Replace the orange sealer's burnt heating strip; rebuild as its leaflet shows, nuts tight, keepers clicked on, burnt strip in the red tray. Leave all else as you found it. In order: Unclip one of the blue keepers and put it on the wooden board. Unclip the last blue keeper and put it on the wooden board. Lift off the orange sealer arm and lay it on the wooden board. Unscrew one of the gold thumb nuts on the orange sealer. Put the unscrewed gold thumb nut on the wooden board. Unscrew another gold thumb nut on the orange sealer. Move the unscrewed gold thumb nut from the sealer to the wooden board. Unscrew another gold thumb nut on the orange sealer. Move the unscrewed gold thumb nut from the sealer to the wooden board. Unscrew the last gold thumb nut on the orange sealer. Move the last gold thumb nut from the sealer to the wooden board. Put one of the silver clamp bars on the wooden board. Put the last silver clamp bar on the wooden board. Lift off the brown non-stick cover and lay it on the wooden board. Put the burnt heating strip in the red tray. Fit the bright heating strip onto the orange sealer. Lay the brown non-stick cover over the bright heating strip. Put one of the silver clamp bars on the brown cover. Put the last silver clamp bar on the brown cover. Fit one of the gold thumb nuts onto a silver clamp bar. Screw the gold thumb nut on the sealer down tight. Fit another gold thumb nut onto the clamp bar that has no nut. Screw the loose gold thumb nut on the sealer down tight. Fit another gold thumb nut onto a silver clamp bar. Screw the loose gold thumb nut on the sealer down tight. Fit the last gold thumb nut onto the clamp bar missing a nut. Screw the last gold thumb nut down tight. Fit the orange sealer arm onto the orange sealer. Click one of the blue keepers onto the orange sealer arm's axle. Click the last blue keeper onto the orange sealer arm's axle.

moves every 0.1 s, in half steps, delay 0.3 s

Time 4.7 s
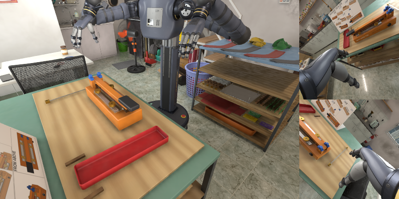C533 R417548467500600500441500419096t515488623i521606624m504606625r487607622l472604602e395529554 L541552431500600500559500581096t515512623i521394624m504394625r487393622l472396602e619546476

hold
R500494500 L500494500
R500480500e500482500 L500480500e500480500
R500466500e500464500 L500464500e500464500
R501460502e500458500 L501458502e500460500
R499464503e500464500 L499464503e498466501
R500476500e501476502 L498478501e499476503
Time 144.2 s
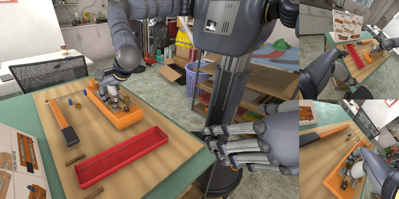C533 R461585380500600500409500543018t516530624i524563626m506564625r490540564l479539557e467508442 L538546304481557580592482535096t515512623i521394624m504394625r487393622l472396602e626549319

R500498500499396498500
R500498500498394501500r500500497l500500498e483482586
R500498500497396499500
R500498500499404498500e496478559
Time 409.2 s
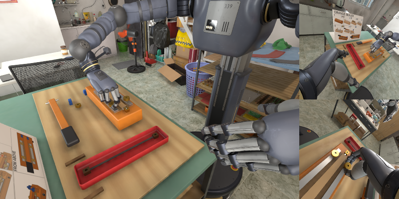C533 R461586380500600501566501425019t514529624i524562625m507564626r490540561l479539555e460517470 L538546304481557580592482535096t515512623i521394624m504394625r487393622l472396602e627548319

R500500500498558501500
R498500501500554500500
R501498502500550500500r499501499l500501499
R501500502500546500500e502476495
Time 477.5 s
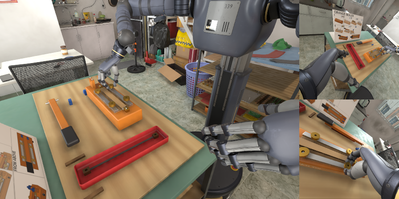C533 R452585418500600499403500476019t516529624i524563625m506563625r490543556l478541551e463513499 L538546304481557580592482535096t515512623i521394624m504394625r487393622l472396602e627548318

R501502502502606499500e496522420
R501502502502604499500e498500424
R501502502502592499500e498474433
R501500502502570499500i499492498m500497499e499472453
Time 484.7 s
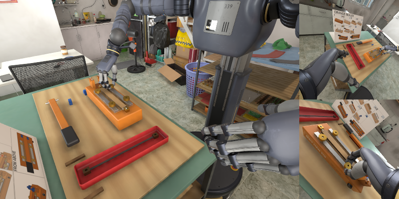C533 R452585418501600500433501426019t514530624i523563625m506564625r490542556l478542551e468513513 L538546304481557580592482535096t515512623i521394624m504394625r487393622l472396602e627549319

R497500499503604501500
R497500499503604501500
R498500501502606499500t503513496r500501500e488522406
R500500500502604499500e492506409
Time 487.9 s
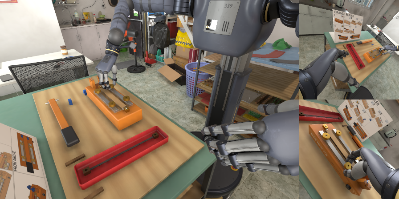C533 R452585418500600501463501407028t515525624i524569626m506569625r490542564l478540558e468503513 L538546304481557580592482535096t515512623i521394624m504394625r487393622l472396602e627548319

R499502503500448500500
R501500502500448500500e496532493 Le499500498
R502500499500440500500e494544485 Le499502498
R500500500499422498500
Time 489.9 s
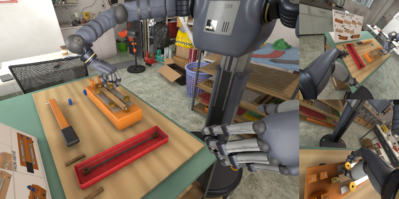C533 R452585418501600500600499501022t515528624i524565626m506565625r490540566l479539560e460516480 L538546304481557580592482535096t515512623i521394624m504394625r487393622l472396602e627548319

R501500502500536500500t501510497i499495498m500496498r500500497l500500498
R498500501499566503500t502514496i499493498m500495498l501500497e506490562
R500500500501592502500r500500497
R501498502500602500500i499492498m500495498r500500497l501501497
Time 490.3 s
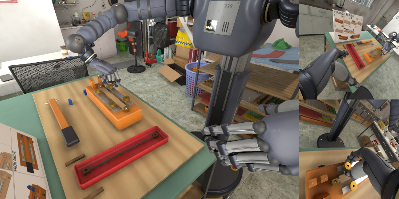C533 R452585418500600500599500486020t514529624i524564625m506564625r490540565l479539559e461517484 L538546304481557580592482535096t515512623i521394624m504394625r487393622l472396602e627548318

R501500502497602499500r500500497e524486591
R500500500498598501500i498493498r500500497l500500498
R500498500500592500500r500501497l500500498
R500498500500580500500e519474547
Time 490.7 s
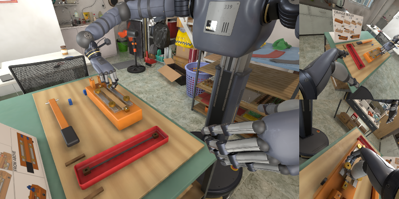C533 R452585418500600501564500423018t514530624i525564625m507563625r490540561l479540555e464514503 L538546304481557580592482535096t515512623i521394624m504394625r487393622l472396602e627549318

R500500500498568501500r500501498l500501498
R500500500498560501500
R501500502500558500500
R500500500502558499500t503513497r500501499l500501499e508508511
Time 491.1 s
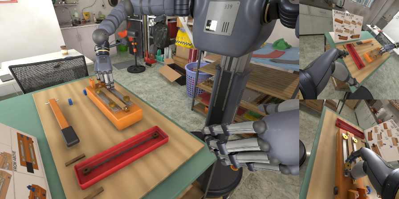C533 R452585418500600501507501400018t514530624i524564625m507563625r490541558l479540553e468509513 L538546304481557580592482535096t515512623i521394624m504394625r487393622l472396602e627548318

R500500500500560500500t503511497
R500500500500560500500t504513497l500501499
R500500500501566502500r499501499
R500500500501578502500
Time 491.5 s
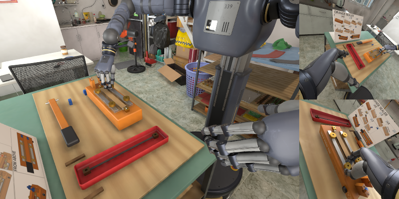C533 R452585418501600500463500407019t514530624i524564625m507563625r490542557l478541552e470510516 L538546304481557580592482535096t515512623i521394624m504394625r487393622l472396602e627549318

R500500500500588500500
R499500498502598499500e471516429
R499500498503604501500
R499498498503604501500
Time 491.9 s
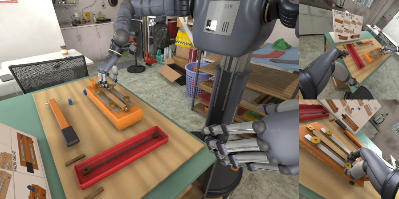C533 R452585418501600499419500442018t515530624i524564625m507563625r490542556l478542551e468514511 L538546304481557580592482535096t515512623i521394624m504394625r487393622l472396602e627548318

R499498498503604501500e479522402
R499500498503606501500
R500500500503606501500e493522411
R500500500504604498500e493488415
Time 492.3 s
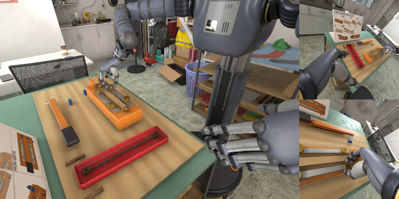C533 R452585418501600499401501516019t515529624i524564625m506563625r490542556l478542551e462519492 L538546304481557580592482535096t515512623i521394624m504394625r487393622l472396602e627548318

R500498500504604498500e495470419
R500498500502606499500
R497498499502592499500
R498498501504552498500
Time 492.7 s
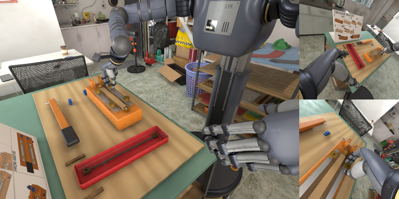C533 R452585418500600499443501582019t514529624i524564625m506563625r490542556l478542551e460518474 L538546304481557580592482535096t515512623i521394624m504394625r487393622l472396602e627548318

hold
hold
R500498500499498498500t505512497m500496499e498488501
R500498500499488498500t502505499i500497500m500498500e497482499
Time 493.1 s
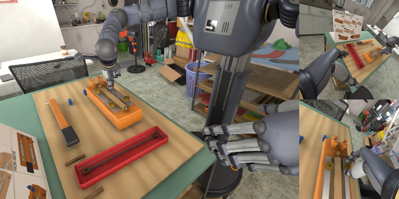C533 R452585418499600500482500598019t514530624i524564625m506563625r490542556l478542551e461521469 L538546304481557580592482535096t515512623i521394624m504394625r487393622l472396602e627548318

R498498501502452499500t500499500i500501500m500500499
R498498501502414499500t499498500i500501500m500502500e495474528
R500500500501398497500t500497500i500503500m500503500
R501500502501396497500t500497500i500504500m500503500
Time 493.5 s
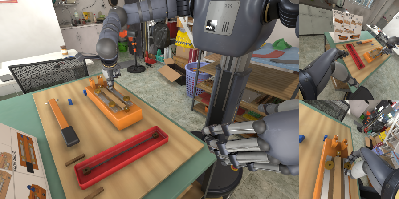C533 R452585418499600500466500594020t514529625i524564626m506564625r490542556l478542551e461518470 L538546304481557580592482535096t515512623i521394624m504394625r487393622l472396602e627548319

R501500502500396500500e500472571
R501500502500396500500
R501500502500398500500r500500503l501498502e510476590
R501500502500398500500t501500500r500499504l501497503
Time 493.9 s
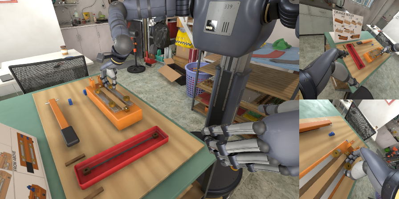C533 R452585418500600500409500542027t514525625i524568626m506568625r490542556l478542551e460512482 L538546304481557580592482535096t515512623i521394624m504394625r487393622l472396602e627548318

R501500502500396500500r501497504l500498505
R499500503499398498500r500499505l500499504e528486589
R499500503499406498500m500501500r500499505
R499500503499412498500r500500504l501500502
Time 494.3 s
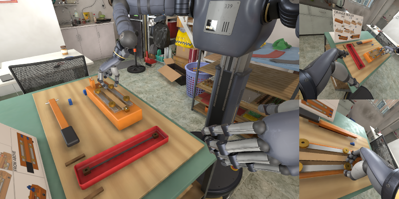C533 R452585418500600501407500464028t514525625i524569626m506568625r490541560l478539554e464509502 L538546304481557580592482535096t515512623i521394624m504394625r487393622l472396602e627548319

R498500501499424498500l501500502
R497500499497440499500e507480510
R497500499497450499500r500500501l500500502
R497498499499452498500
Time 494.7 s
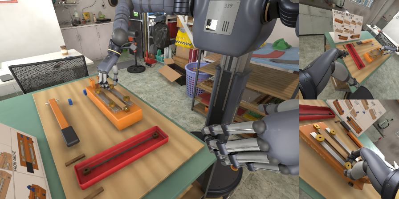C533 R453585418500600501449501414029t515525625i524569626m506569625r490540565l479539558e468505513 L538546304481557580592482535096t515512623i521394624m504394625r487393622l472396602e627548319

R498498501500450500500e497498495
R498500501500450500500e498520501
R499502503500448500500e497532499
R500502500500448500500e496536493 Le500502500
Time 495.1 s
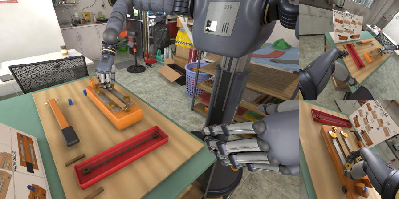C533 R452585418500600501485501401029t515525625i524569626m506569625r490540566l478539560e468502512 L538546304481557580592482535096t515512623i521394624m504394625r487393622l472396602e627548318

R499500498500440500500e494538485
R500500500500422500500
R500498500499406498500
R501498497499398498500
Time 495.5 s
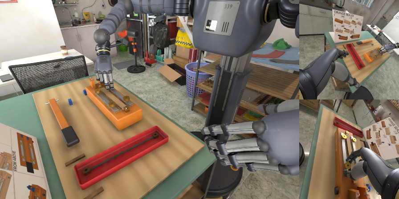C533 R452585418500600501526501404029t515525625i524569626m506569625r490540566l478539560e467510510 L538546304481557580592482535096t515512623i521394624m504394625r487393622l472396602e627549318

R502500499500396500500
R500500500500396500500
R500502500500404500500e486504412
R500502500501430502500
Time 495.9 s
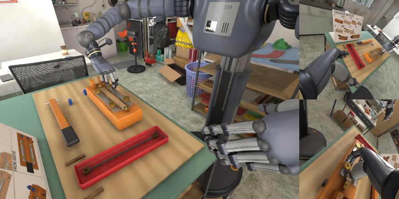C533 R452585418500600500585500447029t515525625i524569626m506569625r490540566l478539560e462515495 L538546304481557580592482535096t515512623i521394624m504394625r487393622l472396602e627549318

R498500501504458503500
R499500503503480501500
hold
hold
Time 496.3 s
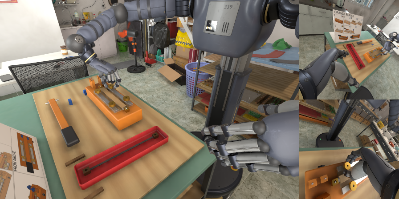C533 R452585418501600500600499499029t515525625i524569626m506569625r490540566l478539560e460516481 L538546304481557580592482535096t515512623i521394624m504394625r487393622l472396602e627549318

hold
Rt500506500i500494500m500495500
R500502500
R500502500500504500500t500506500i500493500m500495500
R500500500500508500500t500500499m500495500
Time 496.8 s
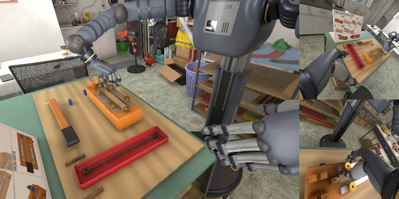C533 R452585418501600500600499502028t515525625i524569626m506569625r490540566l478539560e460516480 L538546304481557580592482535096t515512623i521394624m504394625r487393622l472396602e627549318

R500500500500520500500t501505499i499497499m500499500
R500502500500536500500t501511497i499495498m500497498r500500498l501501498
R500500500501566502500t502516496i499494498m500495498r500500497e506494558
R500500500501592502500m500494498r500500497l501500497
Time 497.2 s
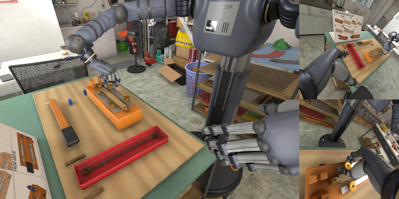C533 R452585418500600500600500497021t515527625i524563626m506564626r490540566l478539560e460516482 L538546304481557580592482535096t515512623i521394624m504394625r487393622l472396602e627549318

R500500500498600501500i499493498r500500497l501500497
R500500500498602501500r500500497e523484590
R500500500500596500500r500500497l500500498
R500500500500586500500m499494497r500500497l500500498e523478563
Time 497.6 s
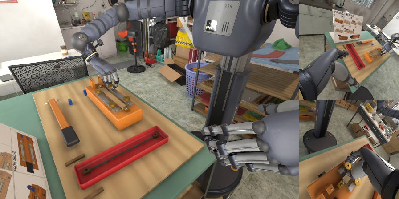C533 R452585418500600501583501444019t515530624i524563626m507564625r490540563l479539557e463515498 L538546304481557580592482535096t515512623i521394624m504394625r487393622l472396602e627549318

R498500501498578501500
R498500501498568501500r500501497l500501498
R500500500500560500500e509480520
R500500500500556500500
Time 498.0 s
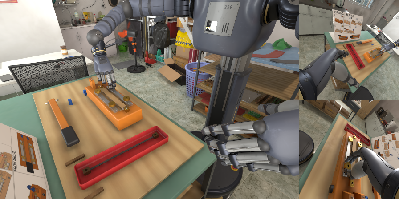C533 R452585418500600501527501404018t514530624i525562626m506564625r490540560l479539554e468511512 L538546304481557580592482535096t515512623i521394624m504394625r487393622l472396602e627549318

R500500500500556500500i498493498r499501499l500501499
R500500500500556500500
R500500500500556500500e499502498
R498500501500558500500r500501499l500501499
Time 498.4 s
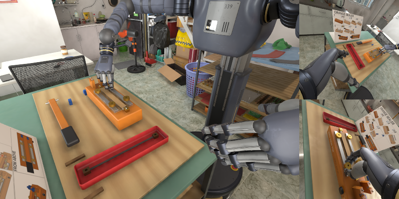C533 R452586418500600501482501402018t514530624i525562626m506564625r490541557l479540552e469508515 L538546304481557580592482535096t515512623i521394624m504394625r487393622l472396602e627549318

R498500501500570500500
R498500501500582500500
R497500499501592502500
R497500499501600502500e471516420
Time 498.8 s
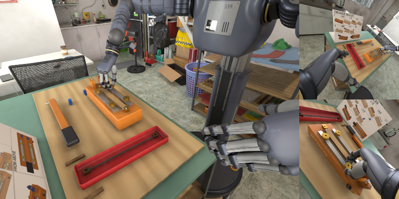C533 R453586418501600501442501419018t514530624i524563626m506564625r490542556l478542551e468510513 L538546304481557580592482535096t515512623i521394624m504394625r487393622l472396602e627549318

R497500499500604500500
R498500501500604500500e477516403
R498500501503604501500
R498498501503604501500
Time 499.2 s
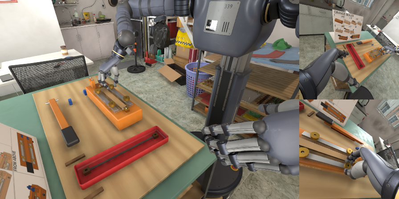C533 R452585418501600500403500477018t515530624i524562626m506564625r490542556l478542551e463514498 L538546304481557580592482535096t515512623i521394624m504394625r487393622l472396602e627548319

R498500501502604499500e496518420
R500500500502604499500e497492422
R501498502502598499500e498476433
R499498503502588499500
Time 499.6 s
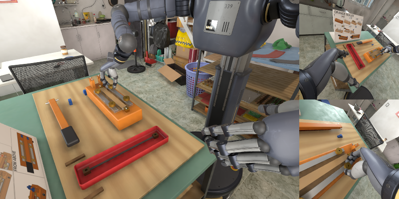C533 R452586418500600499415500553018t514529624i524562626m506564625r490542556l478542551e461519479 L538546304481557580592482535096t515512623i521394624m504394625r487393622l472396602e627548318

R500498500502574499500e506524477
R501498502499542498500
hold
R501498502500502500500
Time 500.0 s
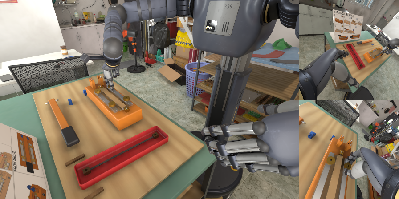C533 R452586418500600500471500596018t514529624i524562626m506564625r490542556l478542551e461519469 L538546304481557580592482535096t515512623i521394624m504394625r487393622l472396602e627548318

hold
hold
R501498502500496500500t502510498i499495499m500496499r500501500
R501498502500486500500t501503500i500499500m500499500r500501500
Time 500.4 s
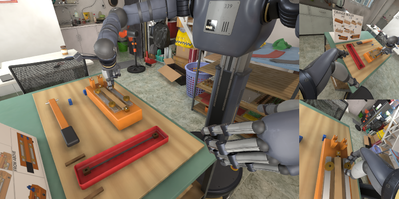C533 R452585418500600500483500599018t514529624i524562626m506564625r490542556l478542551e461520469 L538546304481557580592482535096t515512623i521394624m504394625r487393622l472396602e627548319

R501498502500452500500t500499500i500501500m500501500r500499500e496480514
R500500500500414500500t499498500i500502500m500503500r500499500
R500500500500398500500t499497500i500503500m500504500
R501500502500396500500i500503500m500504500e496472556
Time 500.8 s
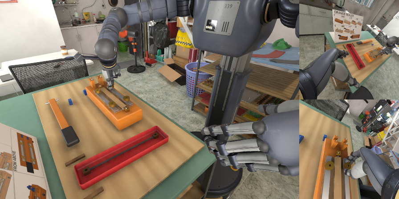C533 R452585418500600500473500596020t515528625i524563626m506564625r490543556l478542551e461518470 L538546304481557580592482535096t515512623i521394624m504394625r487393622l472396602e627548319

R501500502498398501500i500504500m500501500r500500501l500500501
R500498500499398498500t500499499r500500503l500498504e504474580
R500498500499396498500r500499503l500499503
R500500500498396501500i500500499r500499507l501498505e517478595
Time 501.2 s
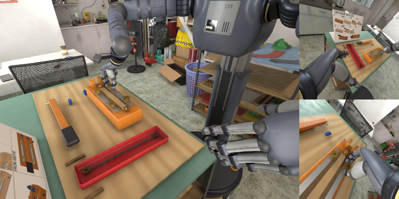C533 R452586418500600500414500551027t514525625i524566626m506569625r490542556l478542551e460512482 L538546304481557580592482535096t515512623i521394624m504394625r487393622l472396602e627548318

R501500502498398501500t501500500m500501500r500499505l500500503
R500500500499398498500r500500504l500500503
R498500501499406498500r500500502l500500502
R498500501497414499500r500500502e522484549 Le500500500
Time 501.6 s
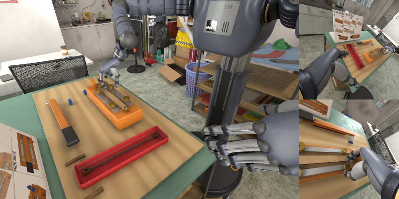C533 R452585418500600501404500474028t514525624i524568625m506568625r490540562l478540556e464508501 L538546304481557580592482535096t515512623i521394624m504394625r487393622l472396602e627548318

R498500501497426499500
R497498499497440499500r500500501l501500501
R497498499499450498500
R497498499499452498500l501499501
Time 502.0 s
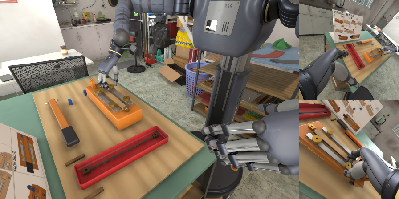C533 R453586418500600501443501418029t515525624i524568625m506569625r490540565l478540558e468505513 L538546304481557580592482535096t515512623i521394624m504394625r487393622l472396602e627548319

R497500499500452500500
R497500499500452500500e497516495
R498500501500450500500
R501500502500448500500e498536496 Le497502499
